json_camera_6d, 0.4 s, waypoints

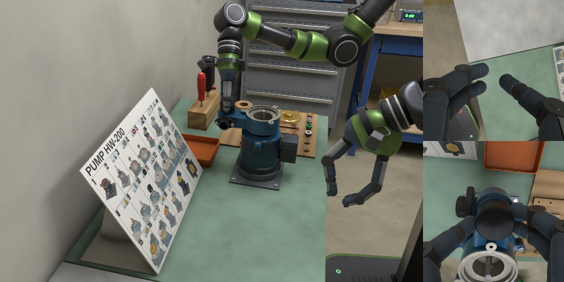R 45 -109 1196, -1 85 53, 5 -53 84, 37, tips 0 -27 145, 12 26 146, -12 28 146. L 226 90 720, -37 89 27, -83 -45 33, 13, tips 0 15 145, 12 -14 147, -12 -15 147. Base. Camera 740, 2 -85 -52
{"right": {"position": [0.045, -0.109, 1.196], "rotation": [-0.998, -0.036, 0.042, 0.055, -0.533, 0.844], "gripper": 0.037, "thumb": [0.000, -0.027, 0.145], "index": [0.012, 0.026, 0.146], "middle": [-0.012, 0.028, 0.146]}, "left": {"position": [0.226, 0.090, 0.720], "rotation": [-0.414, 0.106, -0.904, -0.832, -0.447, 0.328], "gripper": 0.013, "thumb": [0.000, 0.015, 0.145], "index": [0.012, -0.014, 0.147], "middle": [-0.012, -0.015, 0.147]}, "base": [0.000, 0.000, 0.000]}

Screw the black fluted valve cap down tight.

{"right": {"position": [0.044, -0.110, 1.196], "rotation": [-0.502, -0.456, 0.735, 0.865, -0.257, 0.431], "gripper": 0.022, "thumb": [0.000, -0.013, 0.141], "index": [0.012, 0.016, 0.144], "middle": [-0.012, 0.016, 0.144]}, "left": {"position": [0.227, 0.089, 0.720], "rotation": [-0.425, 0.114, -0.898, -0.831, -0.443, 0.337], "gripper": 0.012, "thumb": [0.000, 0.015, 0.144], "index": [0.012, -0.014, 0.147], "middle": [-0.012, -0.016, 0.147]}, "base": [0.000, 0.000, 0.000]}
